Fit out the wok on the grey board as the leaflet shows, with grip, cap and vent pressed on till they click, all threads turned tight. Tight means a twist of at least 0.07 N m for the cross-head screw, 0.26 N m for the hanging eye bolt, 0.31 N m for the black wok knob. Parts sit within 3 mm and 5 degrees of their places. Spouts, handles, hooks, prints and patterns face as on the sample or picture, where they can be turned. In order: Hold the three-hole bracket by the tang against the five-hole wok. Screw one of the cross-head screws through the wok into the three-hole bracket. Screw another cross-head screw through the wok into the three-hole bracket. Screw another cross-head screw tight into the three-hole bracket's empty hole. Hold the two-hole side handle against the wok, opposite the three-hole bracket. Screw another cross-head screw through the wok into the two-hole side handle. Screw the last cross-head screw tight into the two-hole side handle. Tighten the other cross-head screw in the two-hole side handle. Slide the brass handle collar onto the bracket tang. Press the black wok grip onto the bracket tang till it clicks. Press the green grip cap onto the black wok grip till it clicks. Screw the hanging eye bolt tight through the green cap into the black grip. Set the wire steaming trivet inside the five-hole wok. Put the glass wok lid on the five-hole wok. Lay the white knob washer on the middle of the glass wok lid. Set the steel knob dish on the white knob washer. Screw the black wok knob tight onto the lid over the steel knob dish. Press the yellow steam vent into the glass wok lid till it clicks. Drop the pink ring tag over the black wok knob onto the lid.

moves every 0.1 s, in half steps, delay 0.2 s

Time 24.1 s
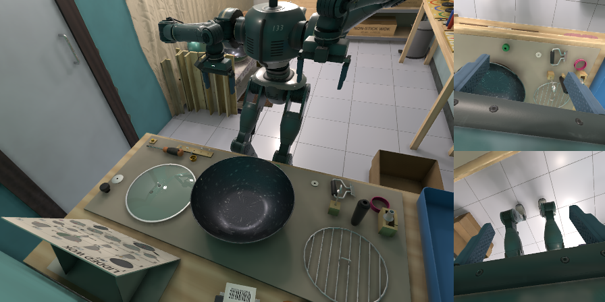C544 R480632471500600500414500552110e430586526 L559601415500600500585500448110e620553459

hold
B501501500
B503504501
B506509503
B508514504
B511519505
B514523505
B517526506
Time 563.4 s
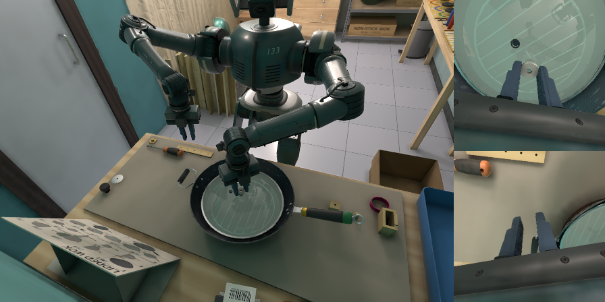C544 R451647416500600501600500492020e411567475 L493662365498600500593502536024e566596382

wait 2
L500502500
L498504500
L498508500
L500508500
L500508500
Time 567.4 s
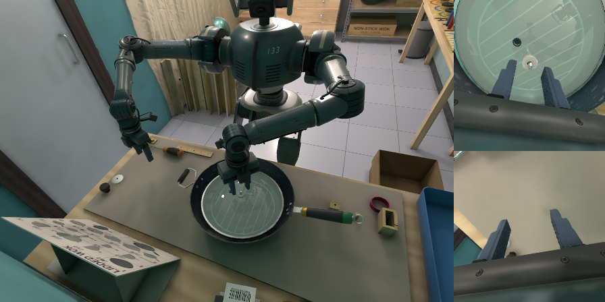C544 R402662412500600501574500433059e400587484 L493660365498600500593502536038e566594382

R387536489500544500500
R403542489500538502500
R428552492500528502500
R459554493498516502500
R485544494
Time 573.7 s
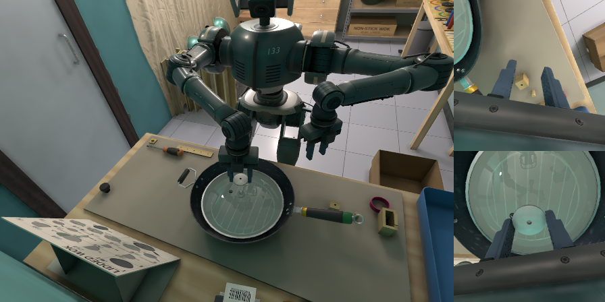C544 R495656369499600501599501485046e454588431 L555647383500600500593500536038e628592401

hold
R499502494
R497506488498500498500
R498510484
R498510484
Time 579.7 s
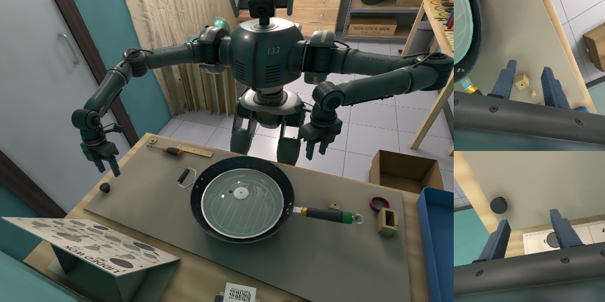C544 R375660393494599486593500462059e404593470 L555647384500600500593500536038e628592401

R455566509496504502500
R479554504
R494536499500500502500
R500518498
hold
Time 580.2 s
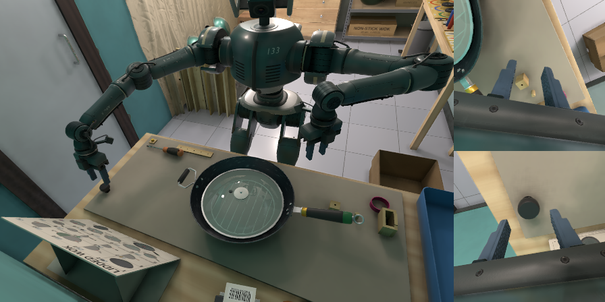C544 R361675396493598484591499459059e406604466 L555647384500600500593500536038e628592401

hold
R500500500
R498502500500500500497
R498506500
R500512500500500500497
R500520498
R498524498500502500497
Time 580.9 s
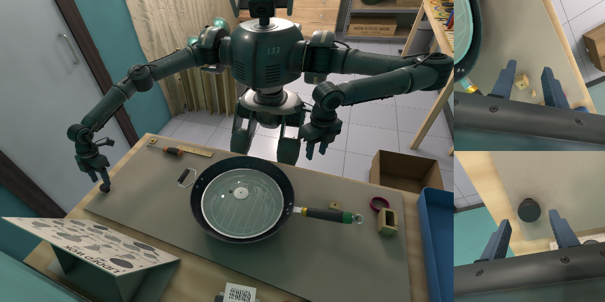C544 R360677396493598484592500460056e406606465 L555647383500600500593500536038e628592401

R498524498
R500524500
R500520500
R500516498
hold
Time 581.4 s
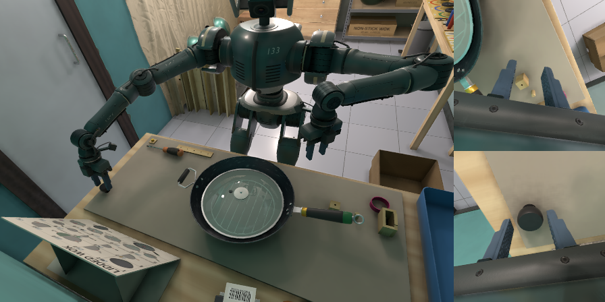C544 R360682396493599484591500459050e408610463 L555647383500600500593500536038e628592401

hold
hold
hold
R500500502500500500496
hold
R500500500500500500496
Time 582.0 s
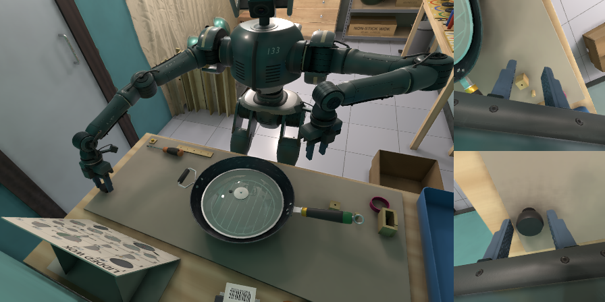C544 R360685395493598484591500459050e409612462 L555647384500600500593500536038e628592401

R500500498500500500496
hold
R500500500500500500496
hold
R500500500500500500496
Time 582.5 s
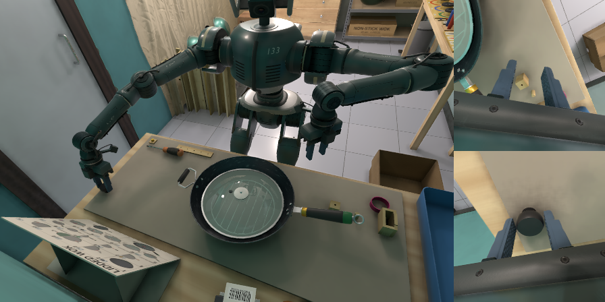C544 R360685395493598484591500459042e409612462 L555647383500600500593500536038e628592401

hold
R500500500500500500496
hold
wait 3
R500488500 L499500478502490502511
R504472500500496500500 L498500451502476504500
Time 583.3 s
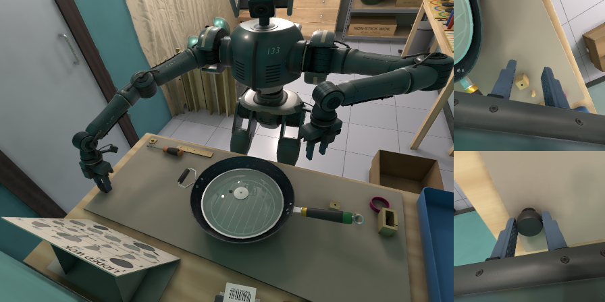C544 R360685395493598484591500459036e409612462 L555647383500600500593500536038e628592401

R517448496502484500500 L495502425504464504500
R535432492504472502500 L495502409503456506500
R554420486508456503500e488438519 L494502397505450507500e468492478
R570418484510444503500 L495500393505446507500
R585426480510438501500 L491498390505446507500
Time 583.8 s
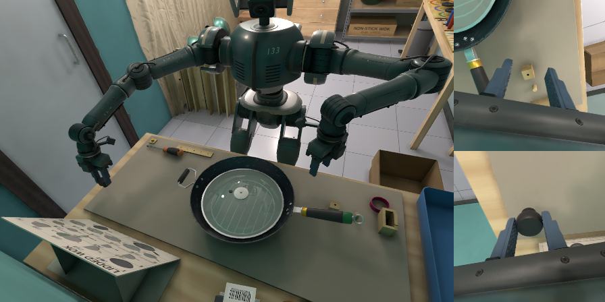C544 R365673394494599485596502473036e406604466 L554647366495600503579502561049e625593398

R595442477508436501500 L492504394505448507500
R604460474508436501500 L492518412505458505500
R610472473508436501500 L491532437504468502500
R612482471508438499500 L492534465502482502500
R612490471506438499500 L495530489
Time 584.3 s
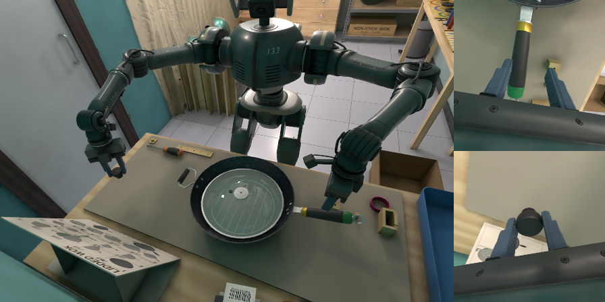C544 R390657388499600491595504530036e406592467 L552649341488599506545500589049e613592390

R614494471504440498500e527488463 L498516500
R612494471504440498500 L500506502
R612492471504440496500
R614494471504440496500
R614494471503440494500
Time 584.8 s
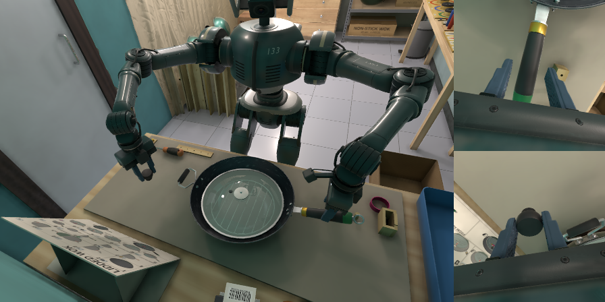C544 R420654380503600497564501577036e412589458 L551654338487599505540500592049e610595388

R612494471503440494500
R610492471501440494500
R612492471501440494500
R614494471501440492500
R614494471501440492500
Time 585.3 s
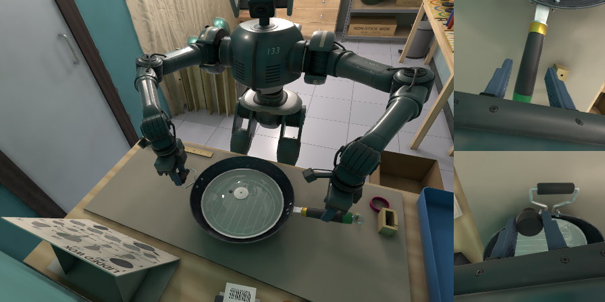C544 R450652373508600502513497599036e425590445 L551654338487599505540500592049e611595389

R612494471499442492500
R612494473497442492500
R610492473497442492500
R600496473497446492500
R562512483499466494500
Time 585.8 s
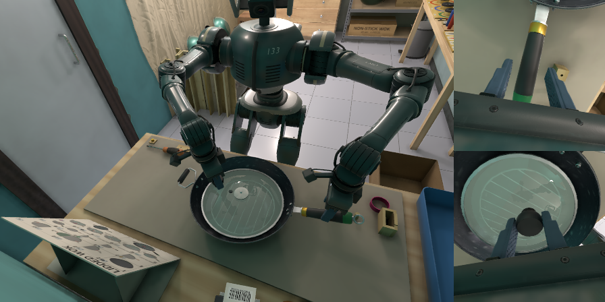C544 R480650365512599508459498591036e445593433 L551654338487599505540500592049e611595389

R521524492
R498520498 L498500500
hold
hold
hold
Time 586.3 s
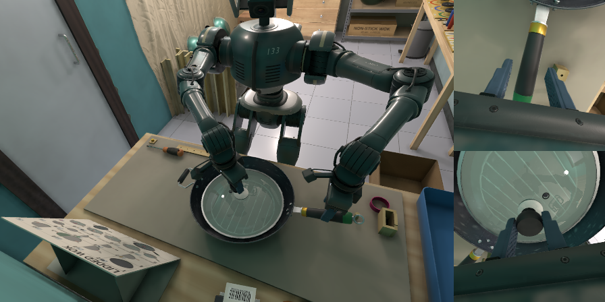C544 R491654362514598510441500581036e460597428 L551654338487599505540500592049e610595388

L502508500
L506516499
L508522499
L506526501
L502530502
L498528502
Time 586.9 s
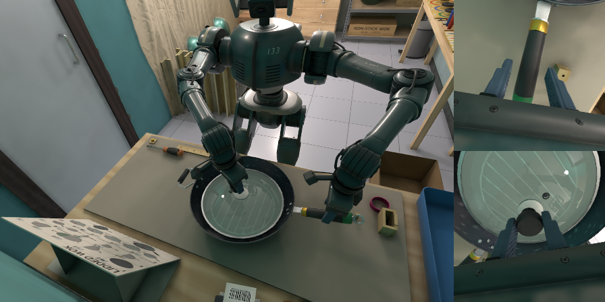C544 R491654362514599510442500581036e460597428 L552657338487599505540500591049e611596389

L496522502
L498518502
L500510500
hold
L500500500
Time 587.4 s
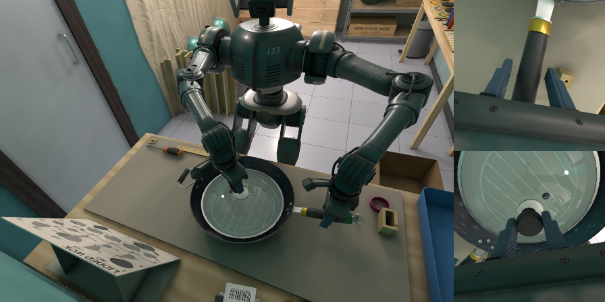C544 R491654362514599510442500581036e460597428 L551664338487599506540500592049e611598388

hold
L500500500500502500496
Le498492500
L500500500500500500496
L500498500500500500496
L500500502500500500496
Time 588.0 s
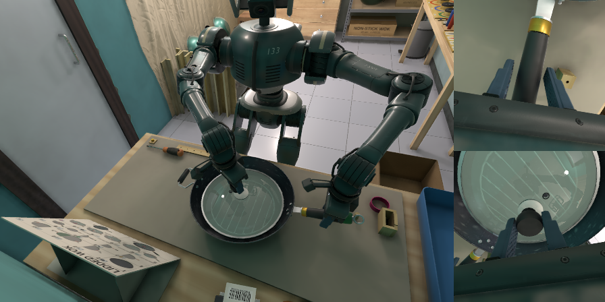C544 R491654362514599510442500581036e460597428 L551664338487599506541500591045e610598388

L500500500500500500496
L500500500500500500496
L500500500500500500496
L500500500500500500496
L500500500500500500496
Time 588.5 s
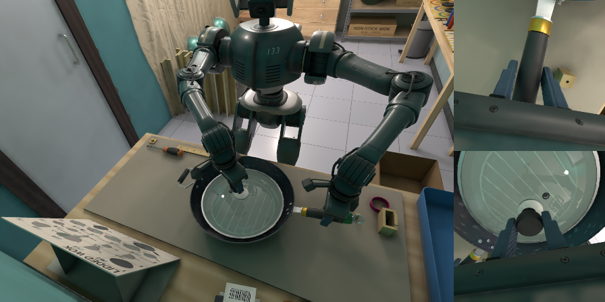C544 R491654362514599510442500581036e460597428 L551664338487599505541500591035e610597388

L500500500500500498496
hold
L500500500500500500496
L500500500500500500505
hold
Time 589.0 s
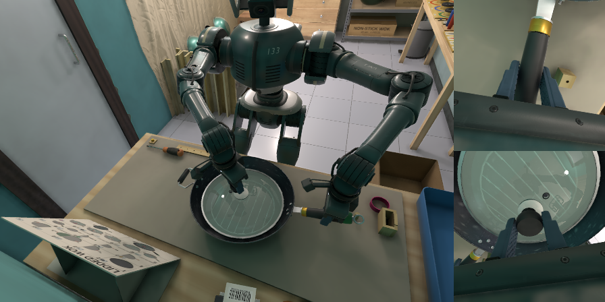C544 R491654362514599510442500581036e460597428 L551664338488599505541500591030e610597388

hold
R507502505
R513506512
R515510512
R513512512500500498500
R509514507e494500501
R504512502e500500498
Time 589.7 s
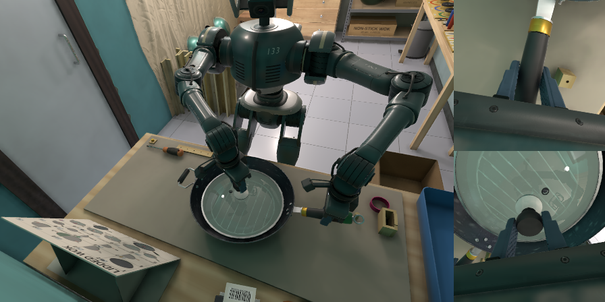C544 R493655364514599510442500581036e458597429 L551664338488599505541500591030e610597388

R500512500e502502498
R500514500
R500514500
R500514500
R500512500
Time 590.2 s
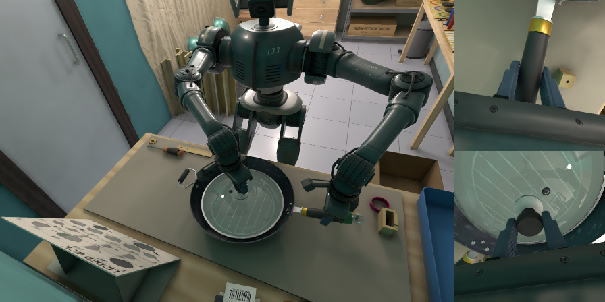C544 R494659365515598510442501581036e457598429 L551664338488599505541500591030e610597388

R500508500
hold
hold
R498506500500520502500
R498506500500544502500
R498504500500564500500
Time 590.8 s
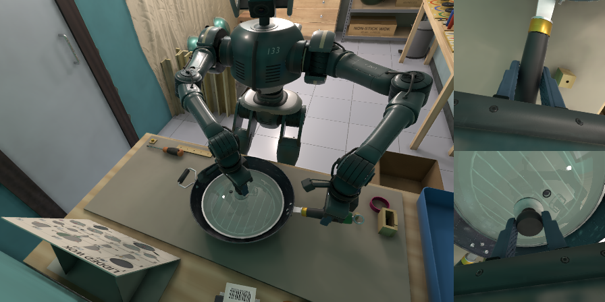C544 R494660365515598510442501581036e458599429 L551664338488599505541500591030e610597388

R498504500500574500500
R498504500500578500500
R498504500500580500500
R498506500500582502500
R498506502500582502500
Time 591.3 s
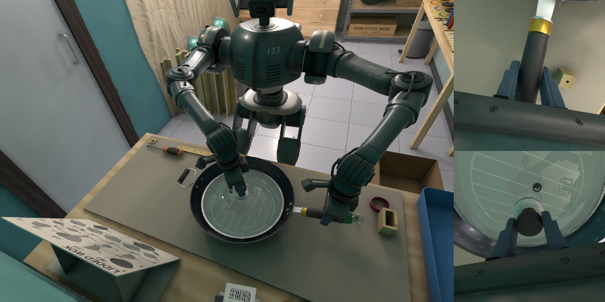C544 R494660365518598501493501600036e450597431 L551664338488599505541500591030e610597388

R498506502500580500500
R498506502500580500500
R498506502500580502500e504472502
R498506502500580500500 L500500500
R500506502500580500500
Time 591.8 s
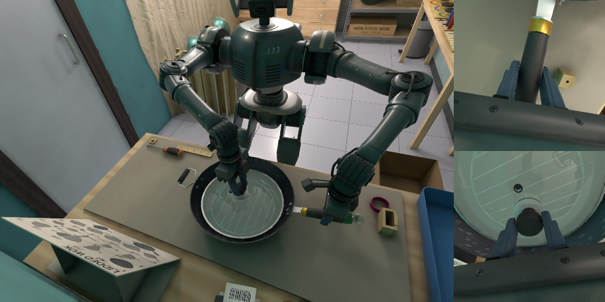C544 R494660365514598488561501579036e446592433 L551664338488599505541500591030e610597388

R500506502502580502500
R500506502502580500500
R500506502502580500500
R500506502502580500500
R500506502502580500500
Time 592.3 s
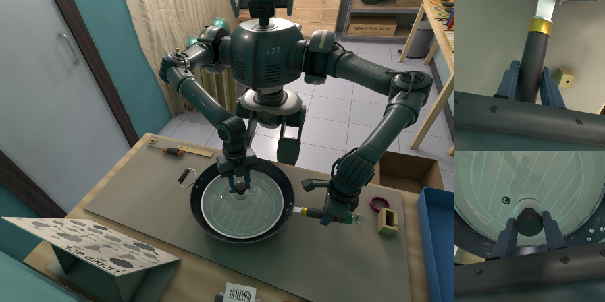C544 R494660364503598482598500519036e450586433 L551664338488599505541500591030e610597388

R500506502502580500500
R502506502502582500500e541490495
R502506502502582500500
R502506502502580500500e529516491
R502506502502580500500
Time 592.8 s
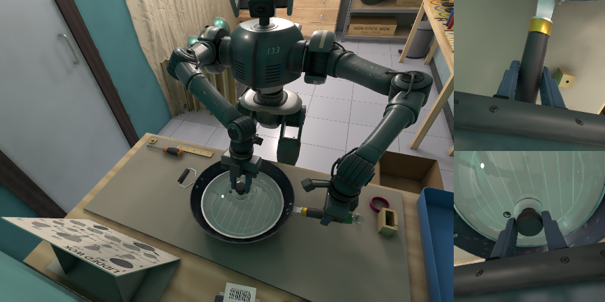C544 R494660365491598485586500449036e458582431 L551664338488599505541500591030e610597388

R502506502502580500500e525528491
R502506502502580500500e521532492
R502506502500580500500
R502506502500580498500
R504506500500580498500e525530493
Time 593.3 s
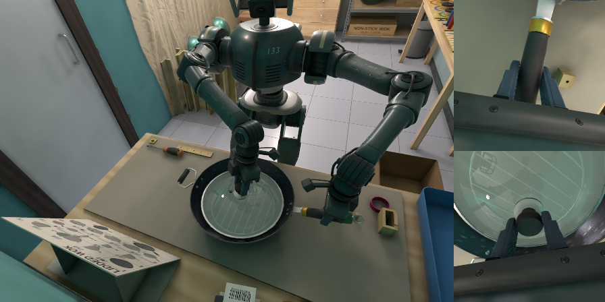C544 R494660365483598495530500405036e465587429 L551664338488599505541500591030e610597388

R504506500502580498500
R502506500500578498500
R502506500500570500500
R502506500500556498500
R502506500500532498500
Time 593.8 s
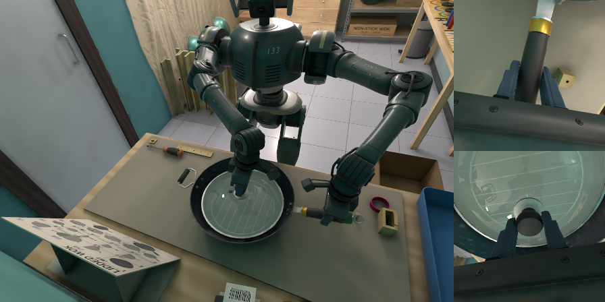C544 R494660365484598507460500408036e471593428 L551664338488599505541500591030e610597388

hold
R502506500500504500500
hold
hold
R502506500500500498510
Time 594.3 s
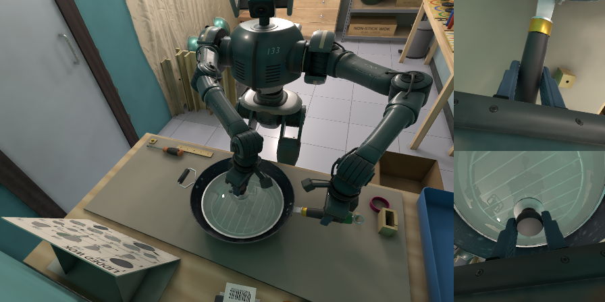C544 R494660365486598511437500422036e474595428 L551664338488599505541500591030e610597388

R502506500500500498508
hold
hold
R500498500500496500500
R500498500500472500500
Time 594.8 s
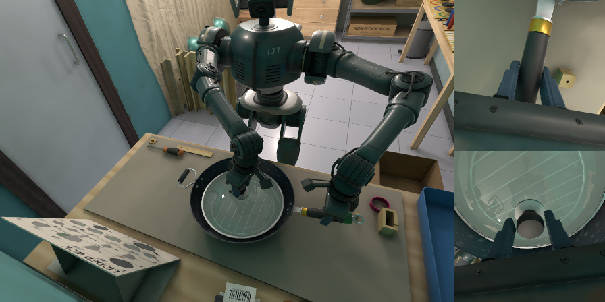C544 R494661365487598512437501422044e473596427 L551664338488599505541500591030e610597388

R500500500500444500500
R498500500498418498500
R500498500497402494500
R500498500499396490500
R500500498501396490500
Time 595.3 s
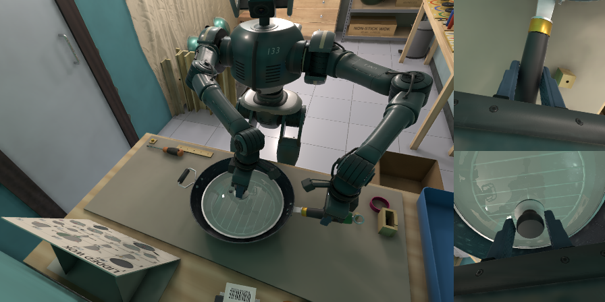C544 R494661365485599504479501402044e470593428 L551664338488599505541500591030e610597388

R500500498503396490500
R500500500503394490500
R498500500505394493500
R500500500507394493500
R500498500509396495500
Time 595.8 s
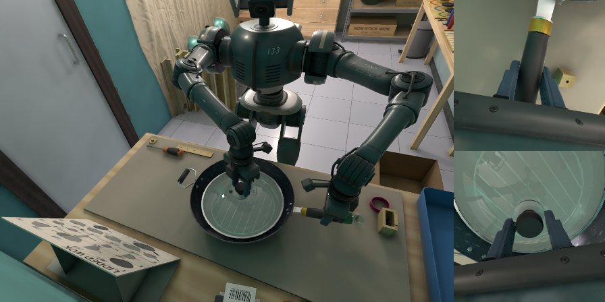C544 R494661365495600495568500427044e458591429 L551664338488599505541500591030e610597388

R498500500508396497500
R500500500506394499500
R502500500502394500500
R500500500500394500500
R500500500500394500500
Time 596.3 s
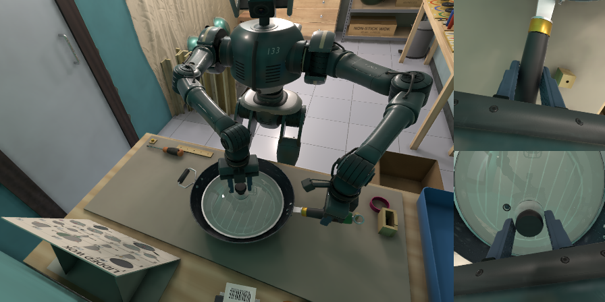C544 R494661365500600500599500514044e457595429 L551664338488599505541500591030e610597388

R498500500500394500500
R500500500500394500500
R500500500500396500500
R500500500500396500500
R500500500500394500500
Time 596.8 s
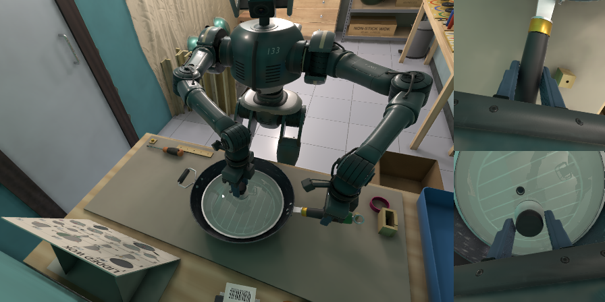C544 R494660365500600500544500590044e457597429 L551664338488599505541500591030e610597388

R500500500500394500500
R500500500500394500500
R500500500500394500500
R500500500500394500500
R500500500500396500500
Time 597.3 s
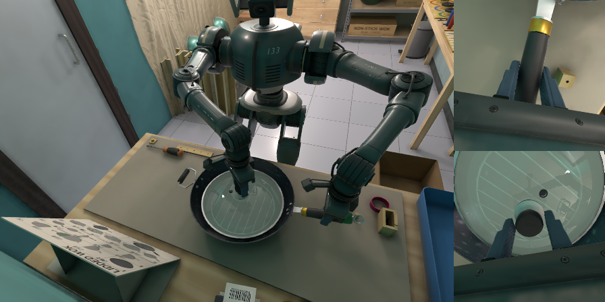C544 R494660365500600500451500587044e456598429 L551664338488599505541500591030e610597388

R500500502500396500500
R500500500500398500500
R500500500500408500500
R500500500500426500500
R500500500500456500500
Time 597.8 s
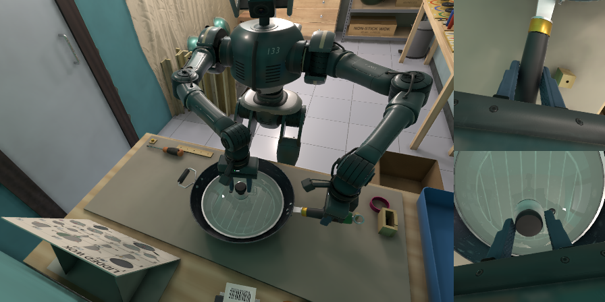C544 R494660365500600500401500512044e455599429 L551664338488599505541500591030e610597388

hold
hold
hold
R500500500500500500496
hold
R500500500500500500496
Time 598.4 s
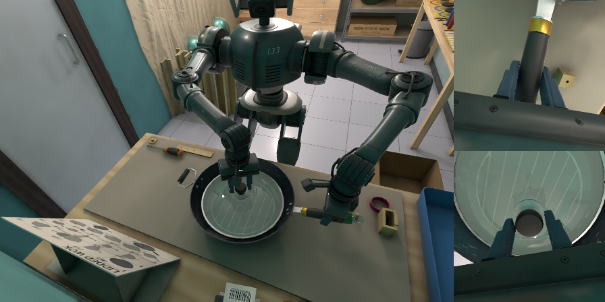C544 R494660365500600500401500485044e455600429 L551664338488599505541500591030e610597388

hold
R500500500500502500496
hold
R500500500500500500496
hold
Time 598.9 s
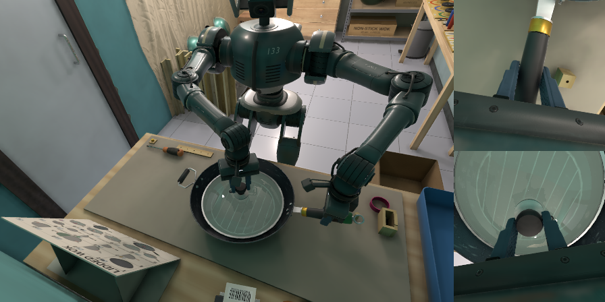C544 R494660365500600500401500485036e455600429 L551664338488599505541500591030e610597388

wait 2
R500500500500516500500
R500502500500544500500
R500502500500572500500
R500502500500592500500
R500502500500604500500e502492500
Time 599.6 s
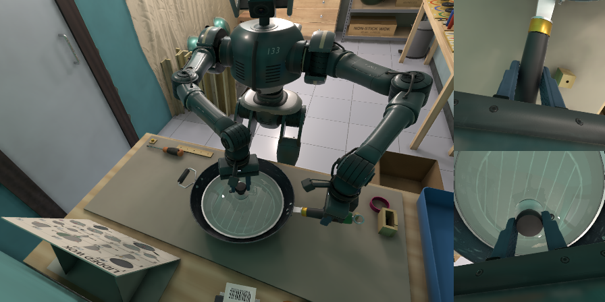C544 R494660365500600500400500500035e455599429 L551664338488599505541500591030e610597388

R500502500500608500500
R500502500500608500500
R500502500500608500500
R498502500500608500500
R498502500500608500500
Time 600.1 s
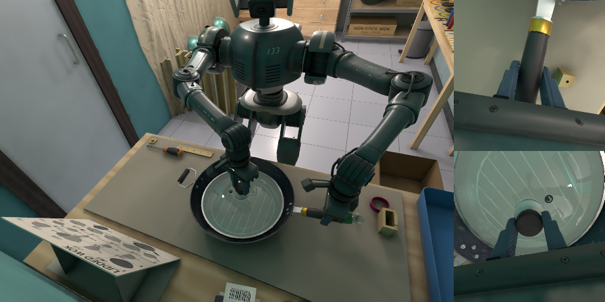C544 R494660365500600500439500579035e456598429 L551664338488599505541500591030e610597388

R498502500500608500500
R498502500500608500500
R500502500498608500500
R500502502498608500500
R500502502500608500500
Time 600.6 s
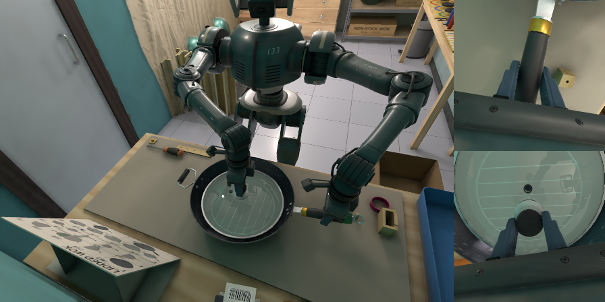C544 R494661365500600501533500595035e457597429 L551664338488599505541500591030e610597388

R500502502500608500500
R500502502500608500500e502488500
R500502502500608500500
R500502502500608500500
R500502502500608500500
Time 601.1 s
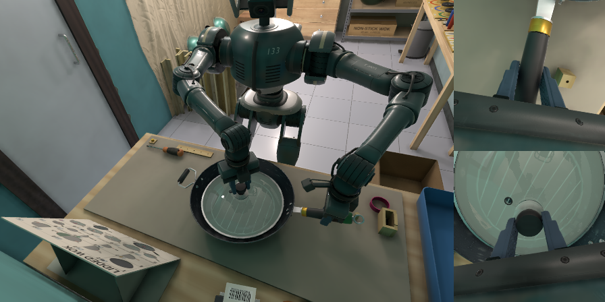C544 R494661365500600500597500525035e457596429 L551664338488599505541500591030e610597388

R500502502500608500500
R502502502502608500500
R502502502502608500500
R502502502500608500500
R502502502500608500500
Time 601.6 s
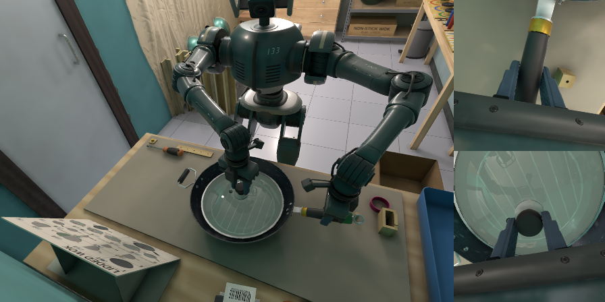C544 R494661365500600500573500432035e457594429 L551664338488599505541500591030e610597388

R502502500500608500500
R502502500500608500500
R502502500500608500500
R502502500502600500500
R502502500502586500500
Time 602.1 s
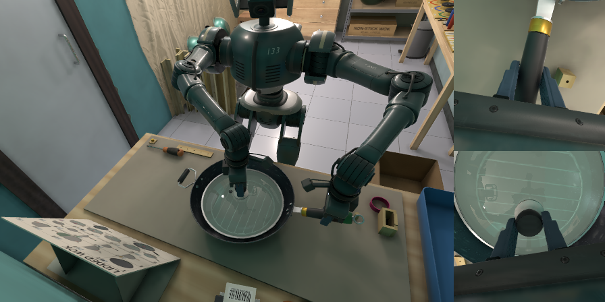C544 R494661365500600500483500401035e458592429 L551664338488599505541500591030e610597388

R502502500500560500500
R502502500500528500500
hold
hold
R502502500500498500510
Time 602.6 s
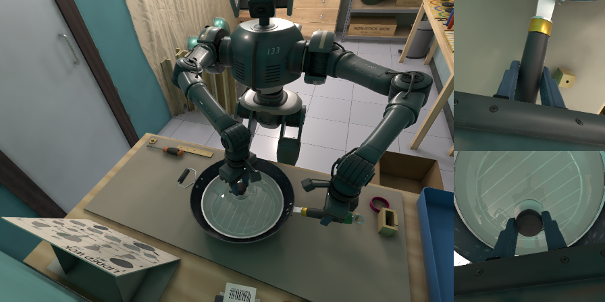C544 R494661365500600500428500431035e459590429 L551664338488599505541500591030e610597388

R502502500500498500508
hold
hold
R498500498500496500500
R498500500500470500500
